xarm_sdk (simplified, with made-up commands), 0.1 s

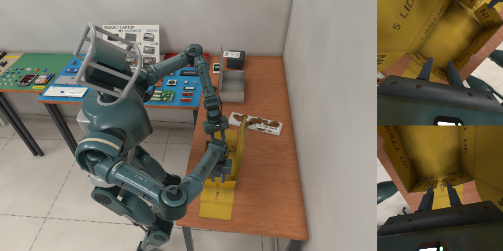R 445 -81 79, 0 0 -100, 100 -1 0, 33. L 435 105 114, 15 -20 -97, -91 -41 -6, 36. Base. Camera 506 -780 1099, -16 70 -70, 99 15 -8
right.set_servo_cartesian([444.9, -80.5, 79.1, -179.8, 0.0, 89.2])
right.set_gripper_position(257)
left.set_servo_cartesian([435.3, 105.1, 114.1, -176.5, -14.0, -66.4])
left.set_gripper_position(275)
base.move(0.0, 0.0, 0.0)

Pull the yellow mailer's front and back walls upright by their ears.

right.set_servo_cartesian([445.3, -81.5, 69.0, -179.7, 0.0, 89.2])
right.set_gripper_position(164)
left.set_servo_cartesian([431.8, 110.9, 114.1, -176.1, -16.6, -57.3])
base.move(-0.1, 0.0, 0.0)
